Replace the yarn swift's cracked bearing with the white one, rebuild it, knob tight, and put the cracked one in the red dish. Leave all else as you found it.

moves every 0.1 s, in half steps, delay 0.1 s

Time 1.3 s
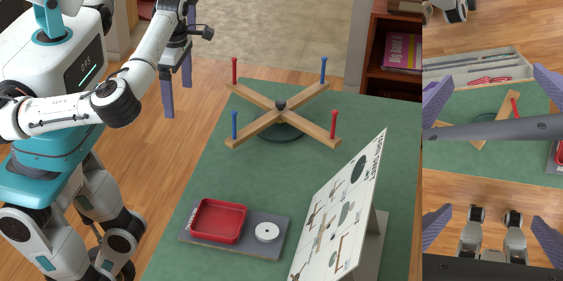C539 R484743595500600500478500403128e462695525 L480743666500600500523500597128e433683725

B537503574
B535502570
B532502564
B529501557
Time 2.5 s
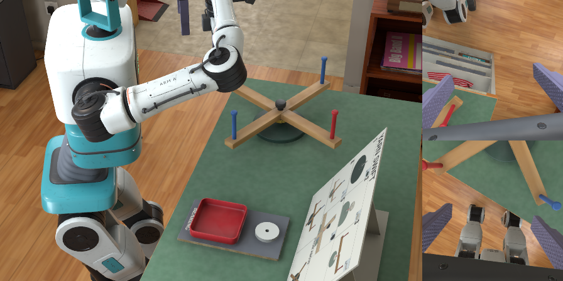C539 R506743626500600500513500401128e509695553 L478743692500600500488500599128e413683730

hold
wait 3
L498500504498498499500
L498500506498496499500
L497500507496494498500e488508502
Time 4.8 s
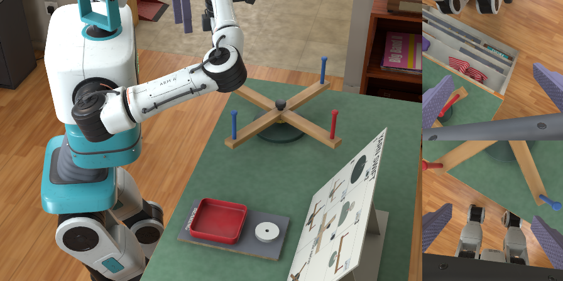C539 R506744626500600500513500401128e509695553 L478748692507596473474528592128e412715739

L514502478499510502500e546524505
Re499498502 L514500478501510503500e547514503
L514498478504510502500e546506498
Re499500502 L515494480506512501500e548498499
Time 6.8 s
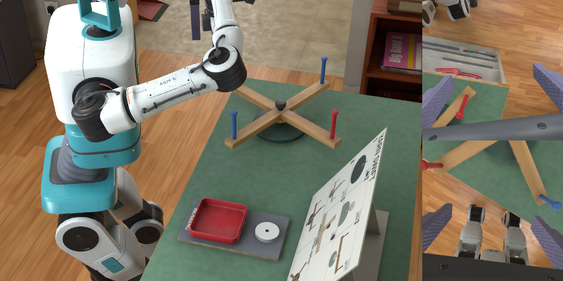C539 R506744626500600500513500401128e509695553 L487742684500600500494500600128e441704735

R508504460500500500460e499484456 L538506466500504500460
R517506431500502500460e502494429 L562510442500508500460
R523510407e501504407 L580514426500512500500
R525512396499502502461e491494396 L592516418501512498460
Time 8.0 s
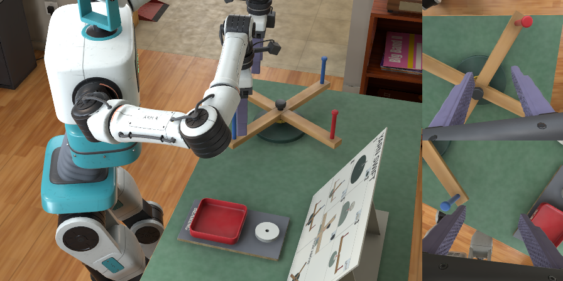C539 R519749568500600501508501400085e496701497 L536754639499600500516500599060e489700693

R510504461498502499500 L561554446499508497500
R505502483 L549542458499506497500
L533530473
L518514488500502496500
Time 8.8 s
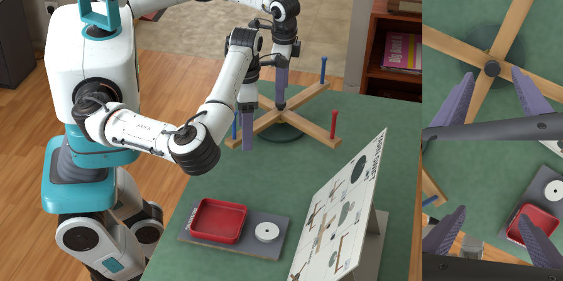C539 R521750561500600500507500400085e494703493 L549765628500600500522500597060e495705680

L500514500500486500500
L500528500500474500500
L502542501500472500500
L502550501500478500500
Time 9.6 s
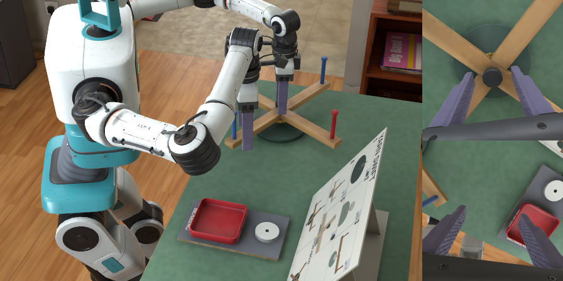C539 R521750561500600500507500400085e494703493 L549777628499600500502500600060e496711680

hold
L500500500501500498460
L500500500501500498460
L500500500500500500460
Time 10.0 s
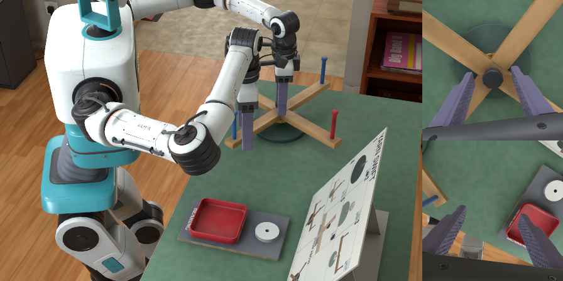C539 R521750561500600500507500400085e494703493 L549777628500600500502500600059e496711681

L500500500500500500460
L500500500500500500469
hold
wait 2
L500500500500452500500
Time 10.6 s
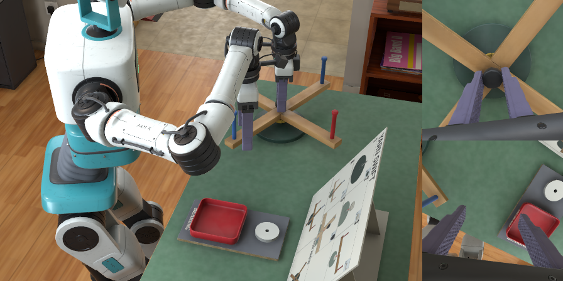C539 R521750561500600500507500400085e494703493 L549777628500600500502500600029e496711681

L500500500498406499500e500490500
L500500500498388499500
L500500500500386500500
L501500498498388499500
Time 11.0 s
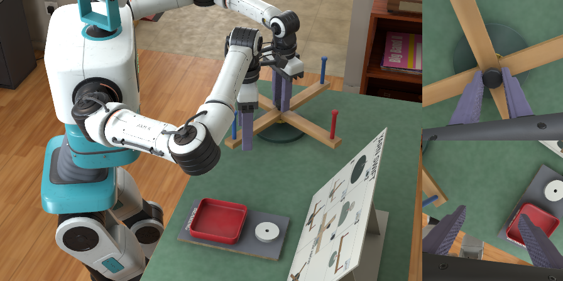C539 R521750561500600500507500400085e494703493 L549777628500600500439500579029e496709681

L501500498498388499500
L501500498498388499500
L501500498499388497500
L501500498501388498500
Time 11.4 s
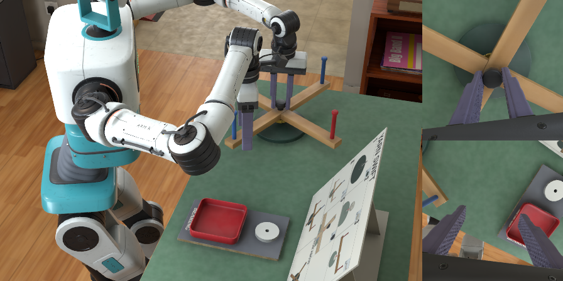C539 R521750561500600500507500400085e494703493 L549777628499600500400499495029e495708680

L503500499501390498500
L503500499499390497500e497484501
L503500499499388497500
L503500499501388498500
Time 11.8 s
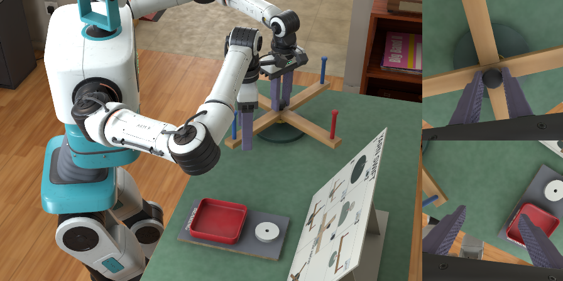C539 R521750561500600500507500400085e494703493 L548777628499600500437499422029e495706680

L504500500501388498500
L504500500501388498500
L504500500501388498500
L504500500501388498500
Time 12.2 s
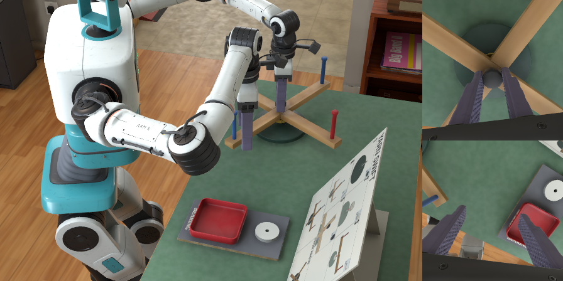C539 R521750561500600500507500400085e494703493 L548777628499600499517499402029e495704680

L504500502503388499500
L504500502503388499500
L504500502503388499500
L504500502503388499500
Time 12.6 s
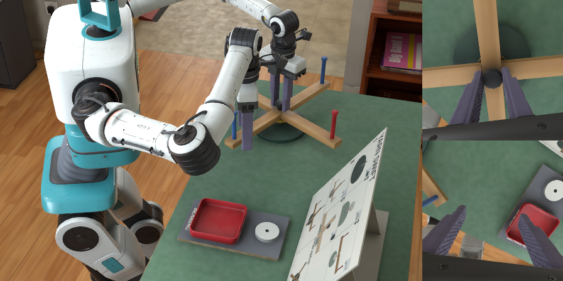C539 R521750561500600500507500400085e494703493 L548777628500600499586500448029e494702680

R500500500 L504500502502388501500
L503500503502388501500
L503500503500396500500e497480492
L501500503500436500500
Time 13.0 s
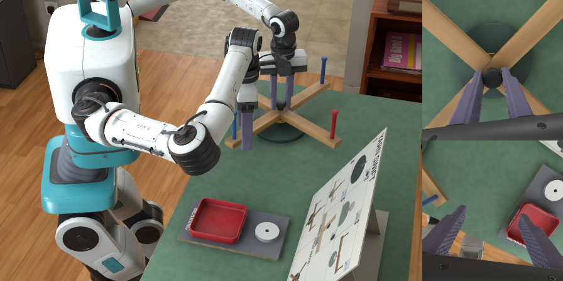C539 R521750561500600500507500400085e494703493 L549777628500600499598500520029e494700679

L501500503502478501500
hold
hold
L501500503500500500514
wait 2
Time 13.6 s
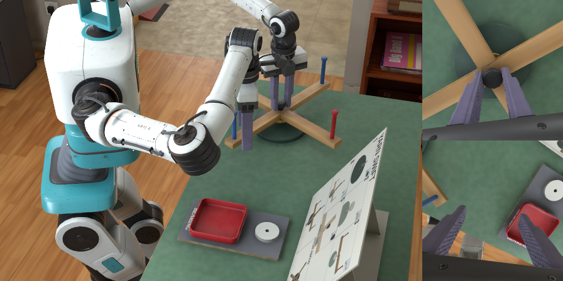C539 R521750561500600500507500400085e494703493 L549777628500600500593500538029e494698678

hold
hold
hold
L500500500500508500500
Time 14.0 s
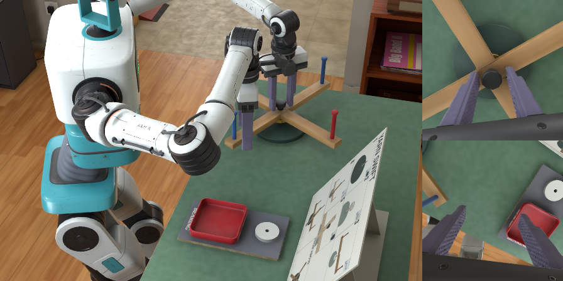C539 R521750561500600500507500400085e494703493 L549777628500600500593500538043e494698678

L500500500500548500500
L500500500500590500500
L500500500500610500500
L498500499502614501500
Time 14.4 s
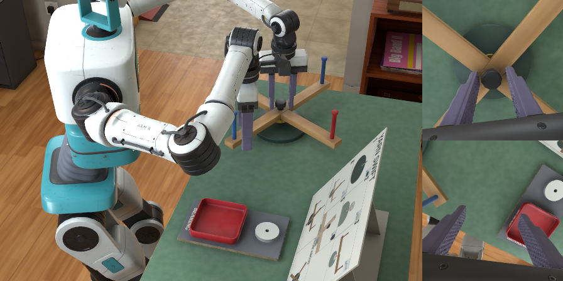C539 R521750561500600500507500400085e494703493 L549777628500600500600500492043e494699679

L500500500502614501500
L500500500500614500500
L500500500500614500500
L501500498500614500500
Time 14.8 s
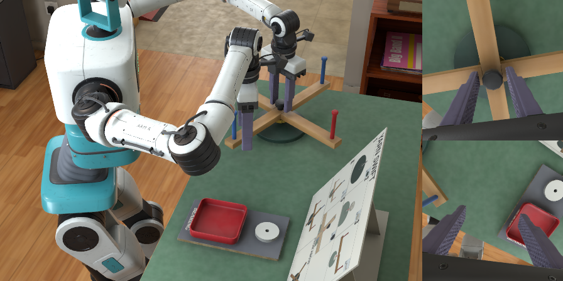C539 R521750561500600500507500400085e494703493 L549777628500600500549500413043e495703680

L501502498500614500500
L500500500500614500500
L499500502500614500500
L500500500500614500500
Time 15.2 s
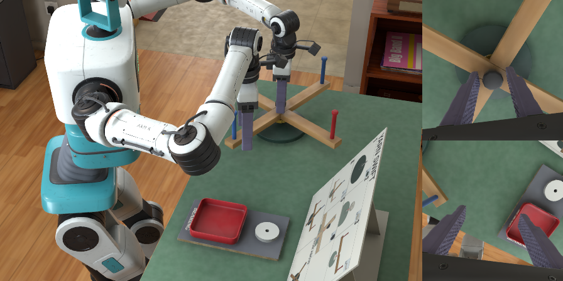C539 R521750561500600500507500400085e494703493 L549777628500600500465500406043e495705680

L500500500500614500500
L500500500500614500500
L500500500502614501500
L500500500502614501500
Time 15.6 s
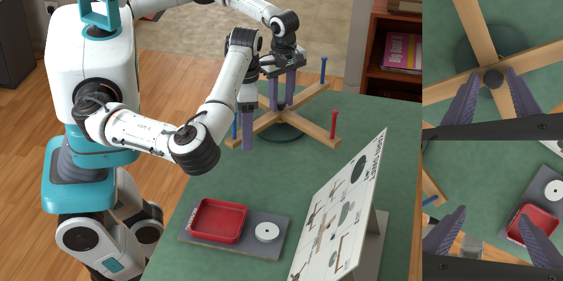C539 R521750561500600500507500400085e494703493 L549777628500600500406500466043e495708681

L500500500500614500500
L500500500499614502500e500502500
L500500500500614500500
L501500498500614500500
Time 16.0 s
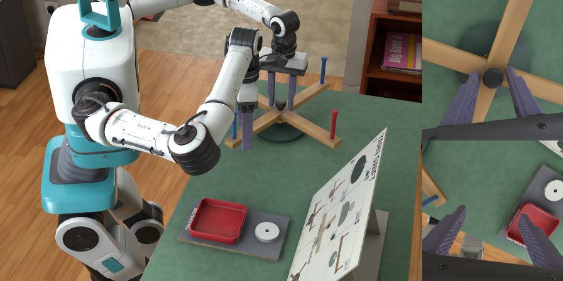C539 R521750561500600500507500400085e494703493 L549777628500600500409500541043e495708681

L500500500502614501500
L500500500502614501500
L500500500500614500500
L500500500500612500500
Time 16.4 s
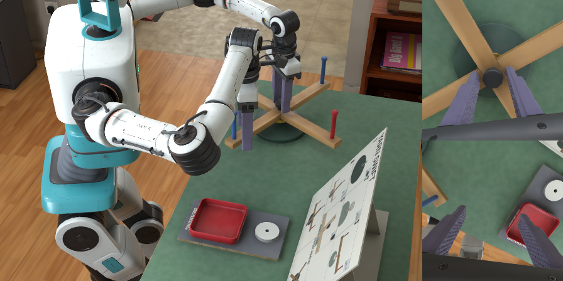C539 R521750561500600500507500400085e494703493 L549777628500600500483500599043e496710681

L499500502500612500500
L500500500502606501460
L500500500502566501460
L501500498500524500460
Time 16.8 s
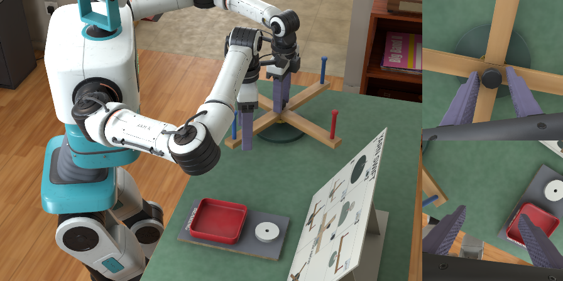C539 R521750561500600500507500400085e494703493 L549777628500600500551500586043e496711681

L500500500
L500500500500500500460
L499502502500498500490
L499502502500490500490
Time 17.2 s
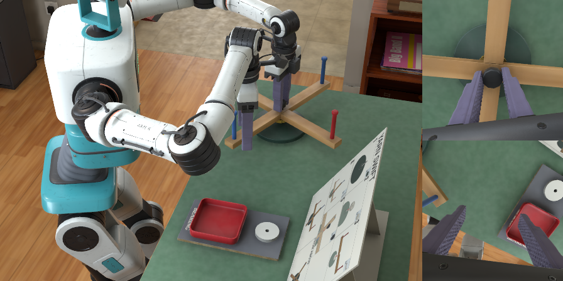C539 R521750561500600500507500400085e494703493 L549777628500600500553500585030e496711681

L499500502500452500490
L499500502500410500500
L499500502500390500500e497488501
L500500500500386500500
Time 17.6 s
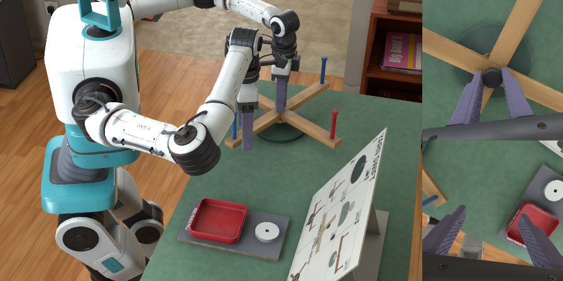C539 R521750561500600500507500400085e494703493 L549777628500600500498500600030e496710681

L500500500500384500500
L500500500500386500500
L500500500500386500500
L501500498498386499500
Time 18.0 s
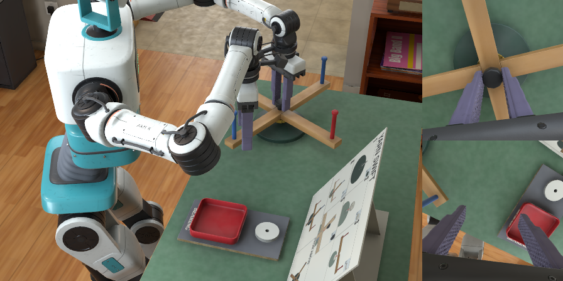C539 R521750561500600500507500400085e494703493 L549777628500600500422500563029e495709680

L501500498498386499500
L501500498501386498500
L501500498501386498500
L502500496499386497500
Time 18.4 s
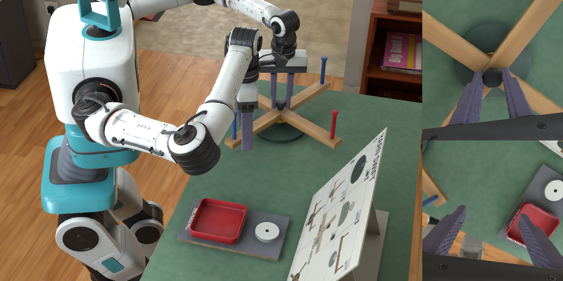C539 R521750561500600500507500400085e494703493 L548777628499600501402500481029e495708680

L503500497499386497500e498488499
L503500497499386497500
L503500497499386497500
L505500498501386498500
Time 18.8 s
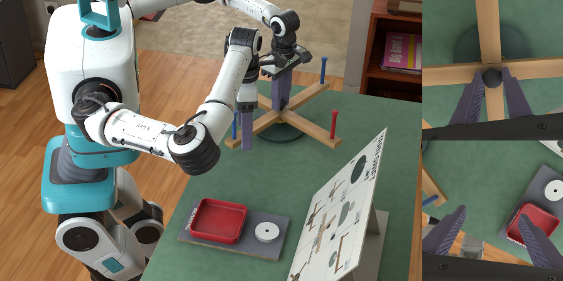C539 R521750561500600500507500400085e494703493 L548776628499600500451499413029e495706680

L504500500501386498500
L504500500502386496500
L504500500502386496500
L504500500501384498500e498484495
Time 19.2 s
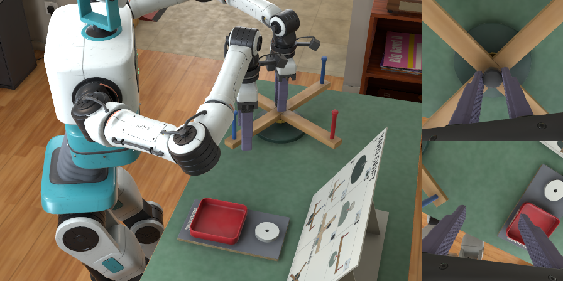C539 R521750561500600500507500400085e494703493 L548776628500600499535500406029e495704680

L506500502501386498500
L504500502501386498500
L504500502503386499500
L504502502503386499500
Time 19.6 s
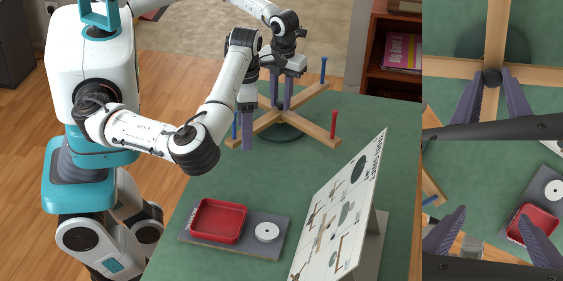C539 R521750561500600500507500400085e494703493 L548776627500600499590500456029e494702680

L503502503500386500500
L503502503500394500500
L503502503502434501500
L501502503502476501500
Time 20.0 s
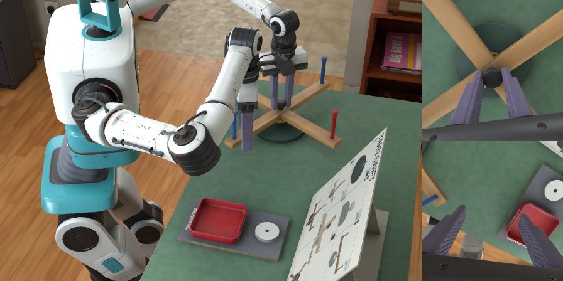C539 R521750561500600500507500400085e494703493 L549776627500600500593500536029e494699678

hold
hold
L501502503500500500513
hold
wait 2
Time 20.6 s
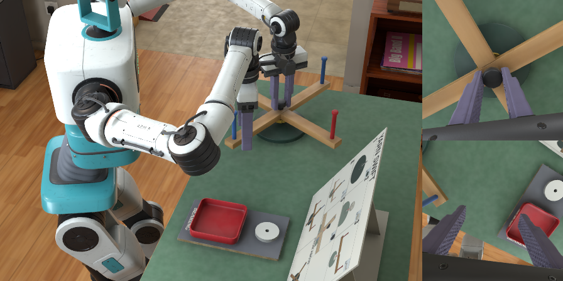C539 R521750561500600500507500400085e494703493 L549776628500600500592500538036e494699678

hold
hold
L500498500500508500500
L500498500500548500500
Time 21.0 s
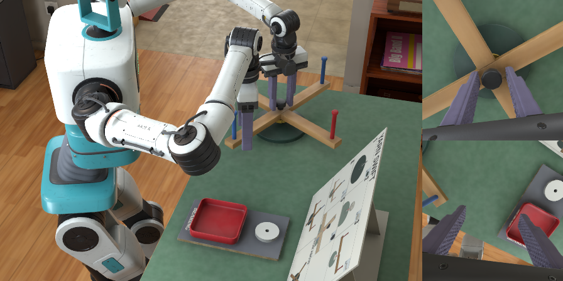C539 R521750561500600500507500400085e494703493 L549777628500600500593500537042e494699678

L500500500500588500500
L500500500500606500500
L500500500500610500500
L500500500500610500500
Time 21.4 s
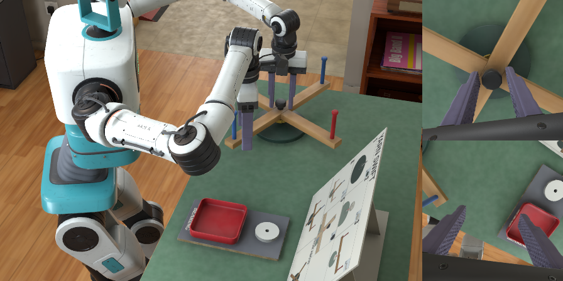C539 R521750561500600500507500400085e494703493 L549776628500600500593500463042e494702679

L500500500500610500500e502504501
L501500498500610500500
L501500498500610500500
L500502500500610500500
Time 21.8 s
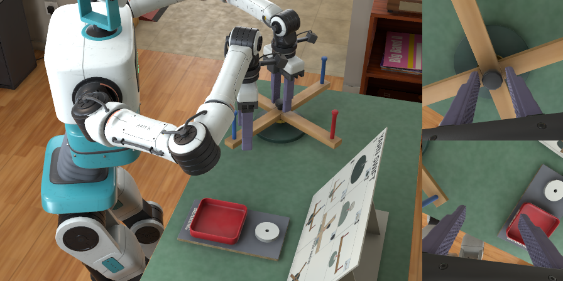C539 R521750561500600500507500400085e494703493 L549776628500600500534500406042e495704679

L500500500500608500500
L500500500500608500500
L500500500500610500500
L499500502500610500500
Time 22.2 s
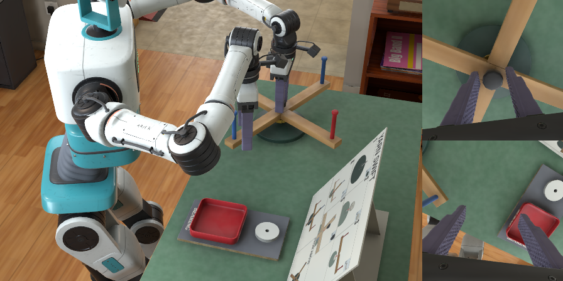C539 R521750561500600500507500400085e494703493 L549776628500600500463500407042e495705680

L500500500500610500500
L500500500500610500500
L500500500500610500500
L500500500500610500500
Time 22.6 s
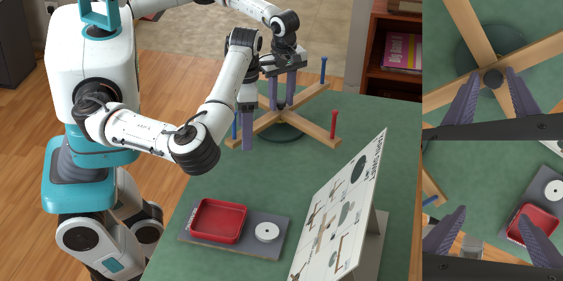C539 R521750561500600500507500400085e494703493 L549776628500600500403500475042e495708681

L500500500500610500500
L500500500500608500500
L500500500502608501500
L500500500502610501500
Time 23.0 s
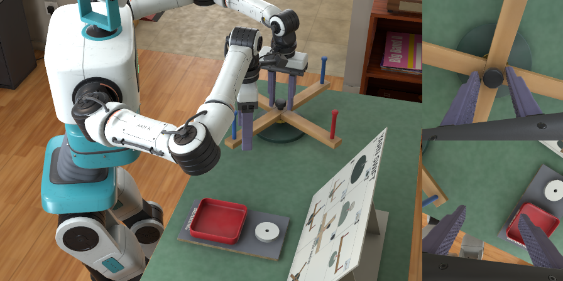C539 R521750561500600500507500400085e494703493 L549776628500600500411501546042e495709681

L499500497500610500500e501498498
L500502500500610500500
L500500500502602501460
L500500500502564501460
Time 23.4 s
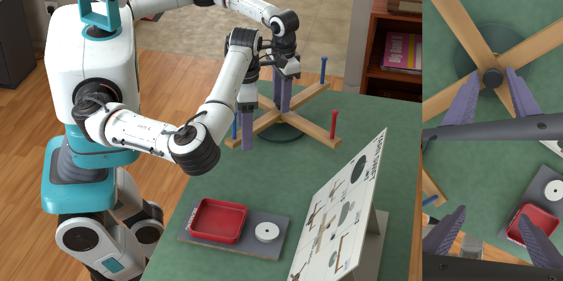C539 R521750561500600500507500400085e494703493 L549777628500600500475500597042e495709681

L500500500500522500460
hold
L500500500500500500460
hold
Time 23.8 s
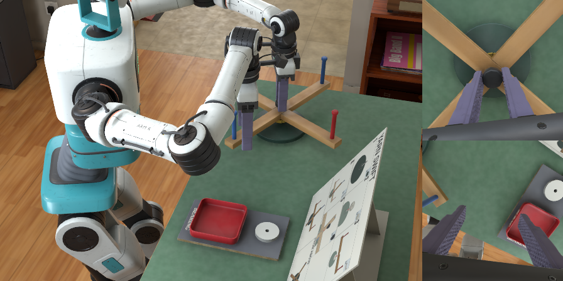C539 R521750561500600500507500400085e494703493 L549776628500600500493500600030e496710681

L500500500500492500500
L500500500500452500500
L500500500500412500500
L500500500498394499500
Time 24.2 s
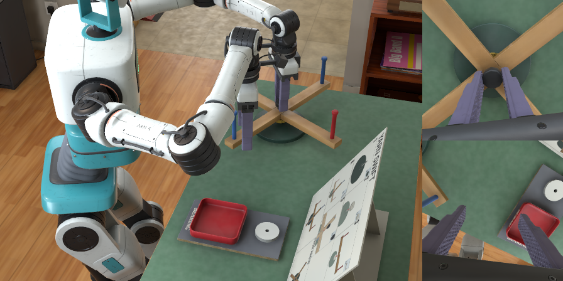C539 R521750561500600500507500400085e494703493 L549776628500600500459500591029e496709680

L500500500498390499500
L501500498500390500500
L501500498498390499500
L501500498498390499500
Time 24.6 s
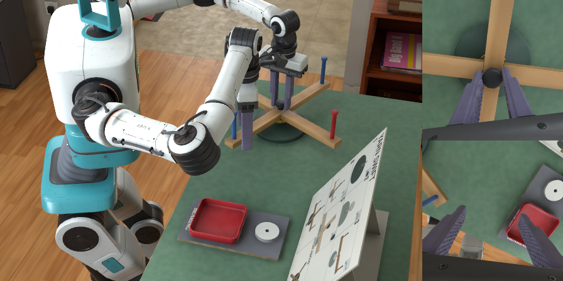C539 R521750561500600500507500400085e494703493 L549776628500600500405500531029e495709681

L501500498498390499500e501488498
L501500498499390497500
L503500497499390497500
L503500497501390498500
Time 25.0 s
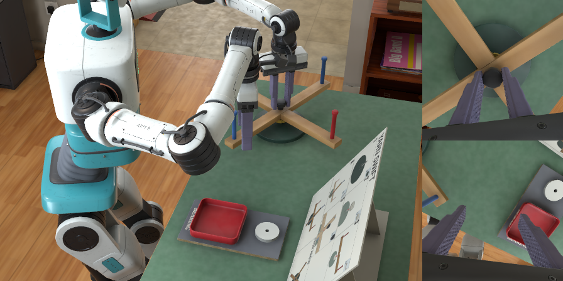C539 R521750561500600500507500400085e494703493 L548776628499600500413499450029e495707680

L503500497501390498500
L503500497501390498500
L504500500501392498500
L504500500502392496500
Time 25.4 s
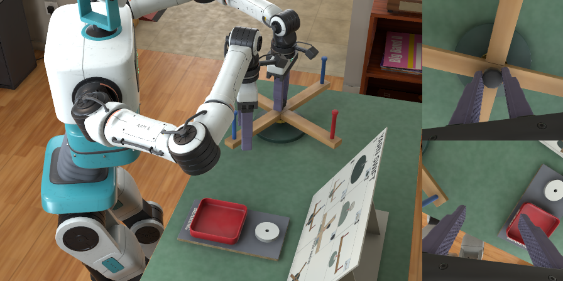C539 R521750561500600500507500400085e494703493 L548776628499600500469499405029e495706680

L504500500502390496500
L504500500501390498500e498484495
L504500500501390498500
L504500502503390499500
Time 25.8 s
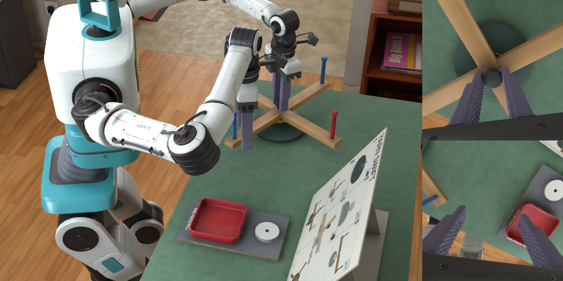C539 R521750561500600500507500400085e494703493 L548776628500600499550500413029e495704680

L504500502503390499500
L504500502503390499500
L503500503502390501500
L503500503500390500500
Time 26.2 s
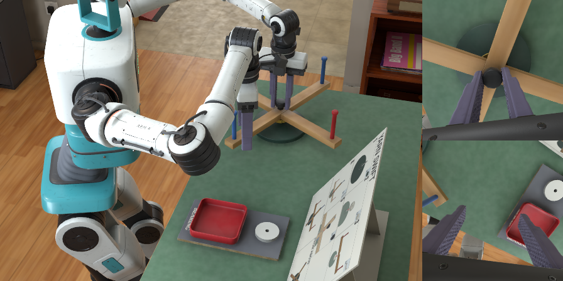C539 R521750561500600500507500400085e494703493 L549776627500600499599500489029e494701679

L503500503500398500500
L501500503502436501500
L501500503
L501500503500496500500
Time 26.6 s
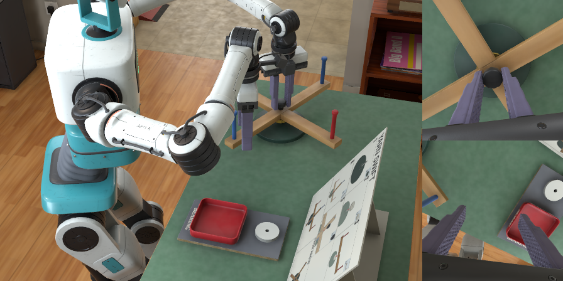C539 R521750561500600500507500400085e494703493 L549776627500600500593500537029e494699678

hold
hold
L501500503500500500514
hold
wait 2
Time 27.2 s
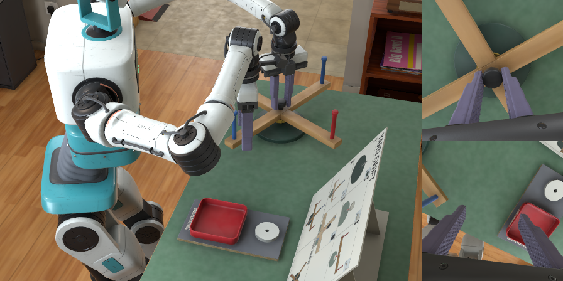C539 R521750561500600500507500400085e494703493 L549776627500600499592500538029e494699678

hold
hold
L500500500500508500500
L500500500500548500500
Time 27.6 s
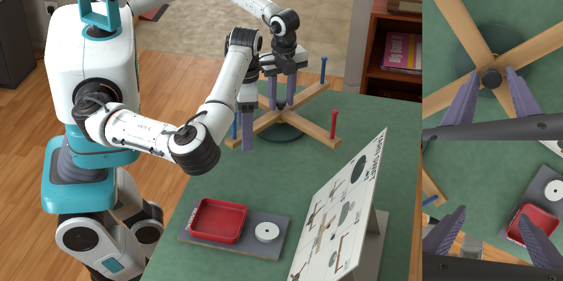C539 R521750561500600500507500400085e494703493 L549776628500600500593500537043e494699678

L500500500502588501500
L500500500500606500500
L500500500500610500500
L500502500500610500500
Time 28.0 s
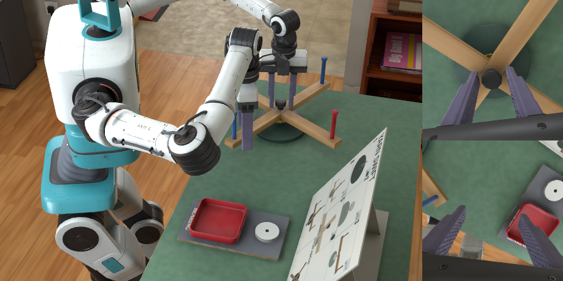C539 R521750561500600500507500400085e494703493 L549776628500600500599500483043e494701679

L501502498500610500500
L500500500500610500500
L500500500500610500500e499500502
L500500500500610500500
